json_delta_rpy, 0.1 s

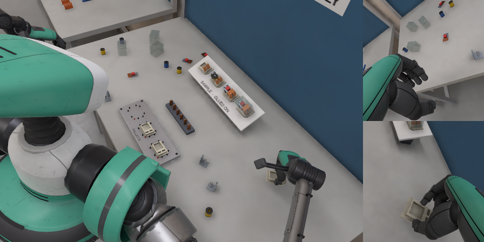R 398 -465 78, 0 0 -100, 96 26 0, 17, tips 15 23 125, 15 67 126, 7 45 62, -10 43 56, -22 42 51. L 376 410 186, 1 0 -100, -97 26 -1, 39, tips 15 -20 124, 21 -74 125, 4 -74 125, -12 -75 122, -28 -77 109. Base. Camera -122 -404 846, 56 30 -77, 50 -87 2

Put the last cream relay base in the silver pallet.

{"right": {"position": {"x": -0.4, "y": -0.2, "z": 0.2}, "grip": 0.02}, "base": {"forward": 0.0, "left": 11.2, "turn_left": -0.3}}
